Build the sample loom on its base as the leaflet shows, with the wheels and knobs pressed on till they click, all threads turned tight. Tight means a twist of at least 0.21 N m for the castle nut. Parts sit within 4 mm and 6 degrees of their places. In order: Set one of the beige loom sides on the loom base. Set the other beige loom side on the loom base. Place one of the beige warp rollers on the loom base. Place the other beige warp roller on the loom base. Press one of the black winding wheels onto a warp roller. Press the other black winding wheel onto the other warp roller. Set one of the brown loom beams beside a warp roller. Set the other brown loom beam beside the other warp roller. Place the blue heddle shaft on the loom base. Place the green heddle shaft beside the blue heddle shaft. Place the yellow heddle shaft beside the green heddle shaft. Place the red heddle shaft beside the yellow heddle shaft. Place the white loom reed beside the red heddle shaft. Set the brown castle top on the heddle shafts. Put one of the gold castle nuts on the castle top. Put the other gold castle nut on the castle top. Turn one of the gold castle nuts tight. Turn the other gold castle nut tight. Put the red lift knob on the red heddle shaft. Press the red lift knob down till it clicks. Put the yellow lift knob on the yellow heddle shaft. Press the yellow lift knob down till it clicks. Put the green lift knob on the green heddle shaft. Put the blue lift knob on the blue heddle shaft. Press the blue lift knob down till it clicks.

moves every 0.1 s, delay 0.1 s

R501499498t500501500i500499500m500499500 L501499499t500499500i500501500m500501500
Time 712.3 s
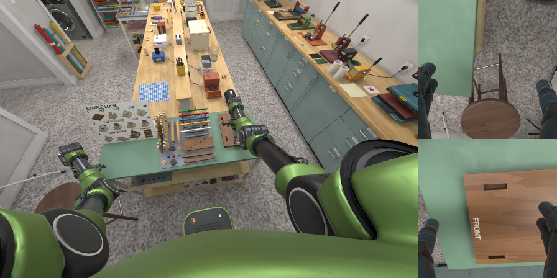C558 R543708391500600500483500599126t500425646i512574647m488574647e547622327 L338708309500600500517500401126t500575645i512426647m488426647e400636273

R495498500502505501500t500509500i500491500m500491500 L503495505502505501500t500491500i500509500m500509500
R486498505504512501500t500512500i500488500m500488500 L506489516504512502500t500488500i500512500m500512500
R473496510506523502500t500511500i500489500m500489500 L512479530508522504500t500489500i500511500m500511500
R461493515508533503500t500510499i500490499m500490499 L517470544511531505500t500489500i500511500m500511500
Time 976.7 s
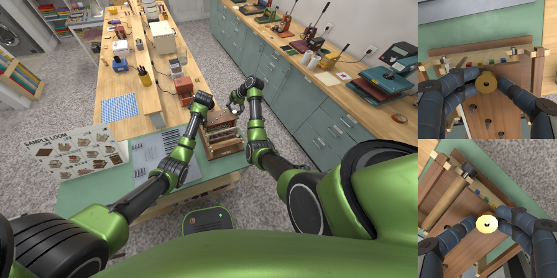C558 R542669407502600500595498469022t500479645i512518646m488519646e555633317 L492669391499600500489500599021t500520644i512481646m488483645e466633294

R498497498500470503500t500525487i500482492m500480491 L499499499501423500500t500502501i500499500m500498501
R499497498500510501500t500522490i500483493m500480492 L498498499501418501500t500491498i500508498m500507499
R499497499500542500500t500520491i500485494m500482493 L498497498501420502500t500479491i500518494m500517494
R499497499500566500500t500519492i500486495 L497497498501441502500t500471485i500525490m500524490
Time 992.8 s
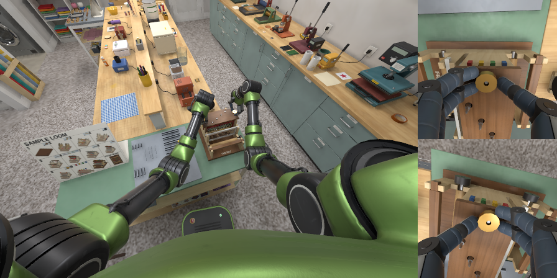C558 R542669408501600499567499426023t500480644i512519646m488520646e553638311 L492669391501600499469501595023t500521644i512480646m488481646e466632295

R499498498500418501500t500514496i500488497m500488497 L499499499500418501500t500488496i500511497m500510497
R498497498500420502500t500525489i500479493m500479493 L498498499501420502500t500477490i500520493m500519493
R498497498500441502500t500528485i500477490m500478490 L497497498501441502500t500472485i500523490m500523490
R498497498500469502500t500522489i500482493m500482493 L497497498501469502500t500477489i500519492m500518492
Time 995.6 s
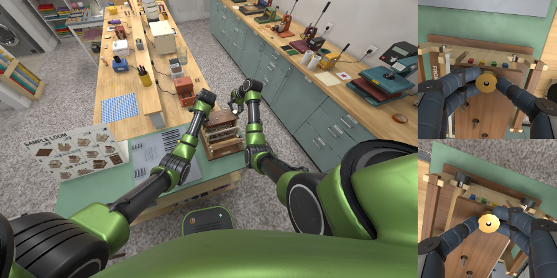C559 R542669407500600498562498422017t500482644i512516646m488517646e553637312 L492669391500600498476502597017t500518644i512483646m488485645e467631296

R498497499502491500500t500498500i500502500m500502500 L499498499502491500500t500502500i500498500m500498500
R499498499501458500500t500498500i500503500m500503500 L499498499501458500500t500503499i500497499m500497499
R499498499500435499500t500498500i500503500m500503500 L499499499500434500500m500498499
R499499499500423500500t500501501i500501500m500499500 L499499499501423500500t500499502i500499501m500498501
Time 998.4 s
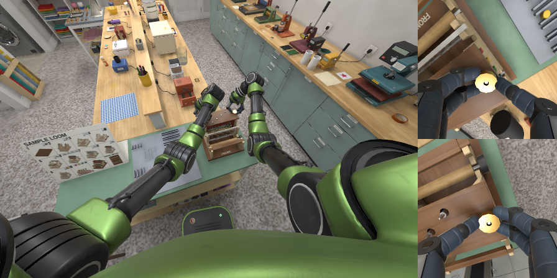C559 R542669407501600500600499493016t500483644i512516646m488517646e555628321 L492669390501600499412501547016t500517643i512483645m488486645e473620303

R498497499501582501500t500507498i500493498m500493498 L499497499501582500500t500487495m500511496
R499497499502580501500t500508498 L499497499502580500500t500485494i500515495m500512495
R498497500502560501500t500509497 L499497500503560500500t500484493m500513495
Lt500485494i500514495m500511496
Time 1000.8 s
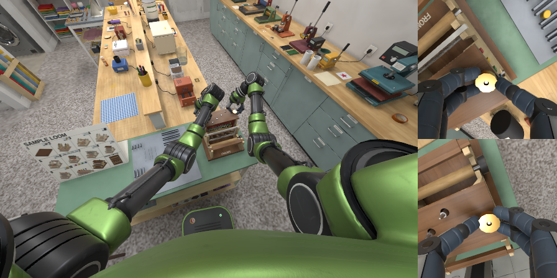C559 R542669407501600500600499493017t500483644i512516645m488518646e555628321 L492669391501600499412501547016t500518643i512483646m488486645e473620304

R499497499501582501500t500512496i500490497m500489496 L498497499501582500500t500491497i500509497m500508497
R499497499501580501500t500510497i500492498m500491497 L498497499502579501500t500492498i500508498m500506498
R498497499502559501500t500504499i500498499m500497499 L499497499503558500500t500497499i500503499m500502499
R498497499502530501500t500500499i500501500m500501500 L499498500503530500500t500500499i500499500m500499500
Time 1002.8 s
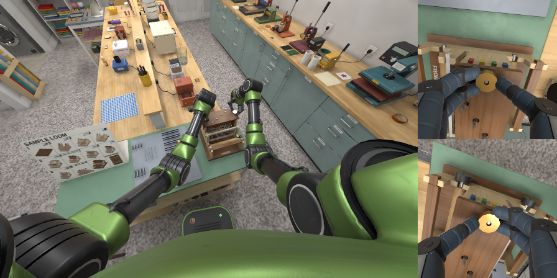C559 R542669407500600498562498421017t500482644i512515646m488517646e553637311 L492669390500600498475502597017t500518644i512483646m488486645e467631295

R498497499502491500500t500498500i500502500m500502500 L499498500502491500500t500502500i500498500m500498500
R498498499501458500500t500498500i500503500m500503500 L499498499501458500500t500503500i500498500m500497500
R499499498500434500500t500498500 L499499499500435500500i500498500
R499499498500422500500t500501500i500497499m500497499 L499499499500423500500t500499501i500499500
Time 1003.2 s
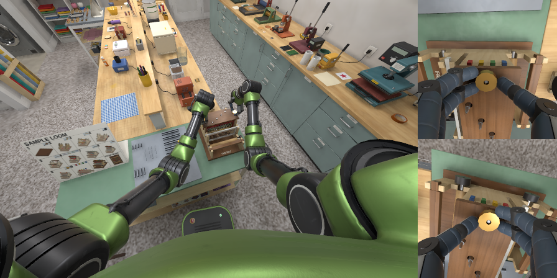C558 R542669408501600499567499425023t500480644i512519646m488520646e553638311 L492669391501600499469501595023t500521644i512480646m488482646e466632295

R499499499500418501500t500514495i500487496m500487496 L498499499500418501500t500491498i500508498m500507498
R498498499500420502500t500526489i500479492m500478492 L498498499501420501500t500479492i500518494m500517494
R498497498500441502500t500528486i500477490m500478491 L497497498501441502500t500471485i500525490m500524490
R498496498500470502500t500525487i500479491 L497497498501470502500t500476488i500520492m500518493
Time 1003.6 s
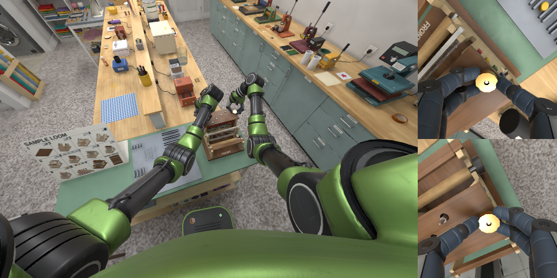C559 R542669407502600500600498499016t500483643i512516645m488517645e555630320 L492669391502600499409502541017t500518644i512483646m488486645e472622302

R498497498500509501500t500522489i500481492m500480492 L498497498501509501500t500479490i500518493m500516494
R499497499500543500500t500520491i500483493m500482493 L499497498500542500500t500482492i500516494m500514495
R499497499501566500500t500518492i500484494m500484494 L499497498500565500500t500484494i500514495m500512496
R499497499501578500500t500517493i500485495 L499497499501578500500t500485494i500513495m500511496
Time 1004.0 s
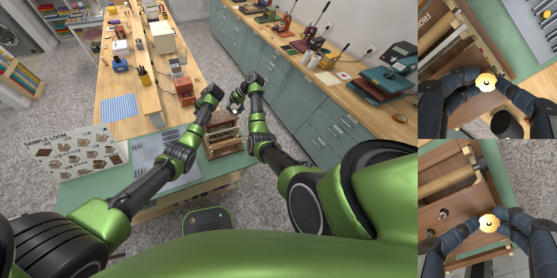C559 R542669407501600499600499493016t500483643i512515645m488517645e555628321 L492669390501600499412501547016t500518644i512483646m488486645e473620303

R499497499501582501500t500516494i500486495m500485495 L498497499502583501500t500487495i500512496m500510496
R499497499502580501500t500512495i500489496m500489496 L499497499503580500500t500490497i500508498m500507498
R499497499502559501500t500505498i500497499m500497499 L499497500503559500500t500497499i500503499m500502499
R499497499502530500500t500500499i500501500m500501500 L499497500503531500500t500501500i500499500m500499500
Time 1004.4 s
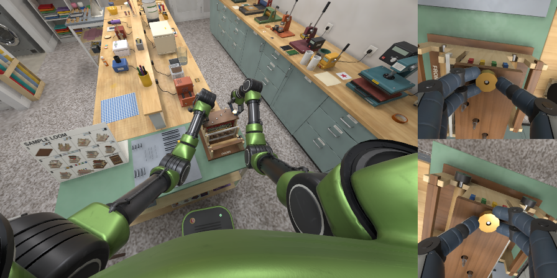C559 R542669407500600498562498421017t500482644i512515646m488516646e553637312 L492669390500600498475502597017t500518644i512482646m488486645e467631295

R498498499502490500500t500499500i500502500m500502500 L499498500502491500500t500502500i500498500m500498500
R498498499501458500500t500498500i500503500m500503500 L499498500501458500500t500503500i500498500m500497500
R499498499500435500500 L499499499500435500500t500503500i500498500
R499499499500423500500t500501501i500497500m500498500 L499499499500423500500t500499501i500500501m500499501
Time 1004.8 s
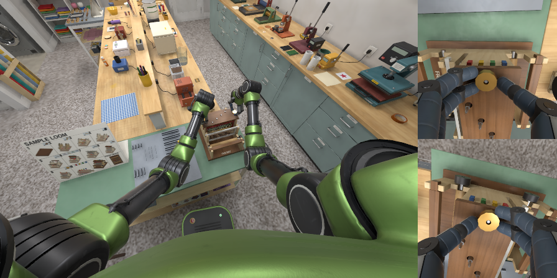C558 R542669408501600499567499426022t500480644i512519646m488519646e553638311 L492669391501600499469501595023t500521644i512479646m488482646e466632295

R499499499500418501500t500514495i500487496m500488496 L498499499501418501500t500495499i500506499m500504499
R498498498500420502500t500526488i500479491m500479492 L498498499501420502500t500483494i500515495m500513496
R498497498500441502500t500528486i500477490m500478491 L497497498501441502500t500474487i500522491m500521491
R498496498500469502500t500523489i500479491m500480492 L497497498501470502500t500480491i500516493m500515494
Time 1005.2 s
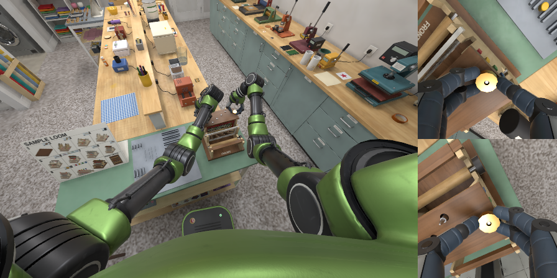C559 R542669407502600500600498499016t500483643i512516645m488517645e555630320 L492669391502600499409502541017t500518644i512482646m488486645e472622302

R498497498501509501500t500521491i500481493m500481493 L498497498501510501500t500488495i500511496m500509497
R498497499501542500500t500519491i500482493m500483493 L499497499500542500500t500492497i500509497m500506498
R499497499501566500500t500518492i500484494m500484494 L499497499500565500500t500494499i500507498m500504499
R499497499500578501500t500517493i500485494m500485495 L499497499501577500500t500493498
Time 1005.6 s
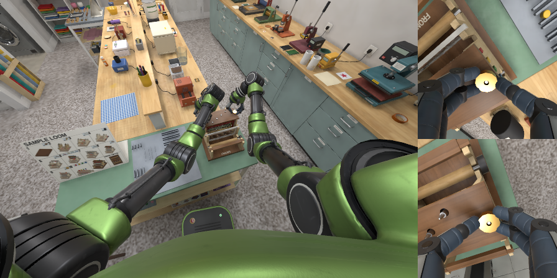C559 R542669407501600500600499493016t500483643i512516646m488516645e555628321 L492669391501600499412501547017t500518644i512482646m488486645e473620303

R499497499501583501500t500516494i500486495m500486495 L498497499501582500500t500491497i500508497m500505498
R499497499502580501500t500512496i500489496m500490497 L498497499502580500500t500493497i500506498m500505498
R498497499502559501500t500504499i500497499m500497499 L498497499503559500500t500498499i500502499m500502499
R498497500503531501500t500500499i500501500m500501500 L499497500503530500500t500501500i500499500m500499500
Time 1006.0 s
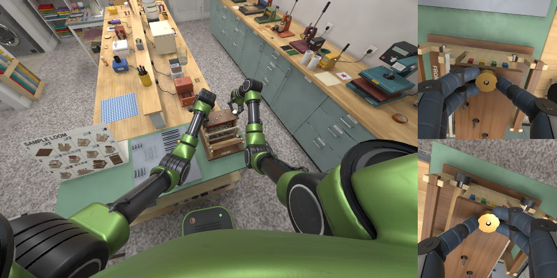C559 R542669407501600498569498428017t500482644i512515646m488516645e553637312 L492669391500600497466503594018t500518644i512482646m488485646e467631296

R499498499502491500500t500499499i500502500m500502500 L499497500502491500500t500503500i500498500m500498500
R499498499501458500500t500498500i500503500m500503500 L499498499501458500500t500504500i500497500m500497500
R499498499500434500500t500498500 L499499499500435499500
R499499499500423500500t500496502m500501501 L499499499500423500500t500499501i500500501m500499500
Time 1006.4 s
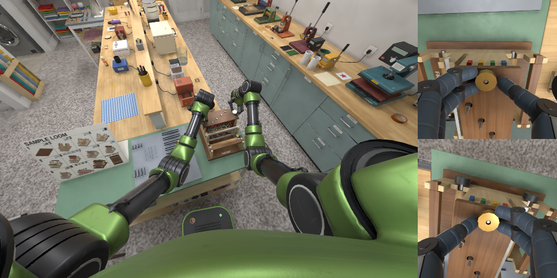C558 R542669408500600500560499420022t500480644i512518646m488519646e553638311 L492669391500600499477501597023t500521644i512479646m488482646e466632295

R499498499500418501500t500509498i500491498m500491498 L499499499500417501500i500500501m500498500
R498498498500420502500t500522491i500481493m500482493 L498498499501420502500t500498501i500500499m500499501
R498497498500441502500t500530484i500475489m500476489 L497497498501441502500t500499500i500503499m500501500
R498497498500470502500t500524488i500480491m500480491 L497497498501470502500t500490496i500511496m500509497
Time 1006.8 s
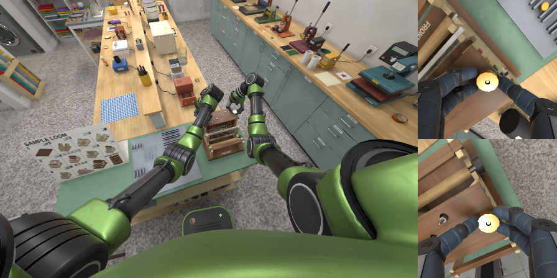C559 R542669407502600500600498499016t500482643i512515645m488516645e555630320 L492669391502600499409502541024t500521645i512478646m488481646e472622303

R498497498500509501500t500521491i500481493m500481493 L498498498500509501500t500480491i500518494m500517494
R498497499501542500500t500519492i500483493m500482493 L499498498500542500500t500478489i500519493m500518493
R499497499501566500500t500518493i500484494m500483494 L499498498500565500500t500483493i500515495m500513496
R499497499501578500500t500517493i500485494m500484494 L499498498501578500500t500482492i500516494m500512495
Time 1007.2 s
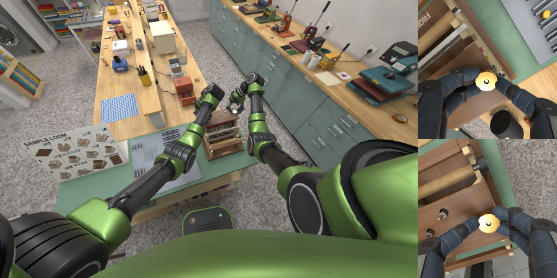C559 R542669407501600499600499493016t500482643i512515645m488516645e555628321 L492669391501600499412501547017t500518643i512482645m488486645e473620304

R499497499501583501500t500516494i500486495m500486495 L498497498502583500500
R499497499502580501500t500515494i500488495m500487495 L498497499502581500500t500483493m500512495
R498497500502560501500t500514495i500489496m500489496 L498497500503561500500
Rt500512496i500490497m500490497
